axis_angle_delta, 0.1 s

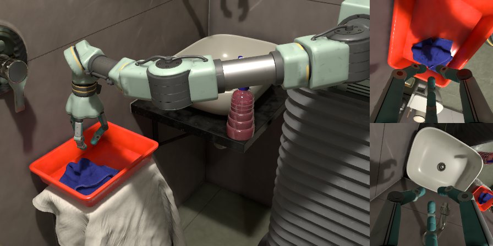R 591 -198 1166, 0 0 -100, 0 100 0, 30, tips 0 -23 147, 20 12 147, -20 12 147. L 600 489 831, 7 8 -99, -54 -84 -10, 23, tips 0 19 147, 17 -10 146, -17 -9 147. Camera -185 1056 1482, 52 -66 -54, -79 -61 -1

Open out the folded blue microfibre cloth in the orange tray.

right position: 0.0 0.0 0.0; rotation: 0.68 -0.71 -0.16 0.1; gripper: 3.0; thumb: 0.0 0.0 0.0; index: 0.0 0.0 0.1; middle: 0.0 0.0 0.1
left position: -0.3 0.3 -0.7; rotation: 0.00 0.08 -1.00 10.1; gripper: 1.3; thumb: 0.0 -0.5 0.0; index: -0.4 0.2 0.0; middle: 0.5 0.3 0.0
